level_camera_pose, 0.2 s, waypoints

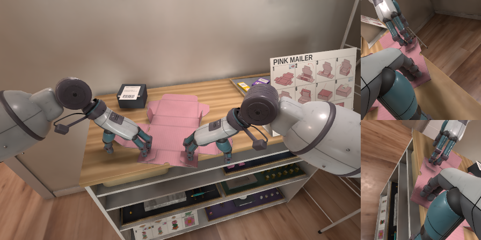R 95 481 364, 8 100 5, -97 7 22, 100, tips 22 -3 153, 30 118 155, 6 118 154. L -184 481 394, -6 100 7, -100 -6 1, 100, tips 21 2 153, 30 -118 155, 6 -118 155. Base. Head 0 41. Camera 513, 0 66 76, 100 0 0
R524620341508600505403507522100t500500500i500500500m500500500 L454620348494600507400494501100t500500500i500500500m500500500 B500500500 E500500

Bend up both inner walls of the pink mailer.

R523622341508600505403507522101i501500500 L455622348494600507400494501100i500499499m501500500
